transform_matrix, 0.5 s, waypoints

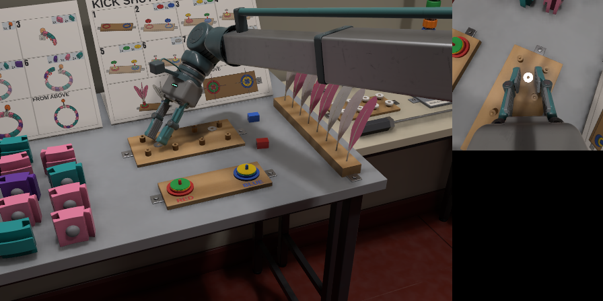R 869 446 35, -32 63 -71, 89 45 0, 27. Base. Camera -84 603 585, 81 -26 -53, -33 -94 -3
matrix: -0.314 0.895 -0.317 0.869 0.634 0.446 0.632 0.446 0.707 -0.003 -0.707 0.035; gripper: 0.027
base: 0.000 0.000 0.000

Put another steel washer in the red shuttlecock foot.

matrix: -0.315 0.895 -0.317 0.868 0.634 0.447 0.632 0.447 0.707 -0.002 -0.708 0.025
